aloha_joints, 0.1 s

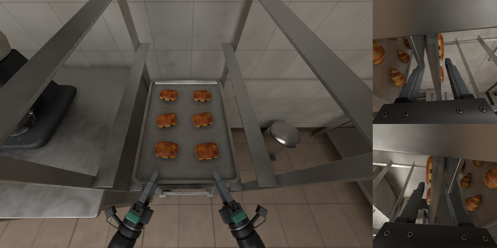R joints 0 -30 132 -114 27 27, 334 -101 914, 91 41 0, 0 0 -100, 44. L joints 0 -31 132 -114 26 27, 333 104 913, 92 -40 0, 0 0 100, 44. Torso joints 180. Base. Head 0 60. Camera 267 0 1400, 50 0 -87, 0 -100 0
[0.007, -0.540, 2.312, -1.995, 0.461, 0.467, 0.55, 0.004, -0.532, 2.311, -1.994, 0.469, 0.470, 0.55, 0.180, 0.000, 0.000, 0.000, 0.001, 1.048]

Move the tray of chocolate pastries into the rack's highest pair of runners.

[0.005, -0.482, 2.287, -2.064, 0.473, 0.543, 0.55, 0.001, -0.470, 2.283, -2.065, 0.482, 0.547, 0.55, 0.180, 0.000, 0.000, 0.000, 0.001, 1.047]
